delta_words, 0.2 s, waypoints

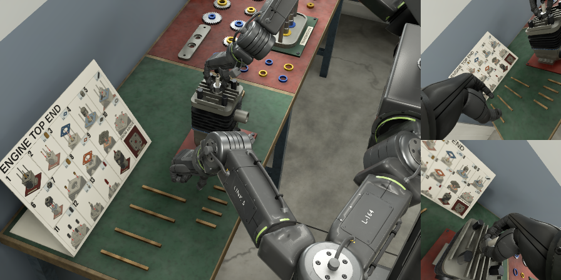R 22 912 1049, 0 100 0, -83 0 56, 13, tips 11 26 104, 20 49 105, 7 53 106, -8 36 47, -18 35 43. L -34 883 709, 0 100 0, 79 0 -61, 14, tips 13 -20 105, 13 -58 106, 5 -36 62, -8 -34 56, -18 -33 50. Base. Camera 1954, 0 73 68, 100 -1 0

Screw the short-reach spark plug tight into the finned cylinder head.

R right 0 cw 3 close 13t506528488i498489495m498483492r500501500l500500500 L right 0 tipaway 0 close 1t500500500i500500500m500501500r500500499l500500500 B500500500
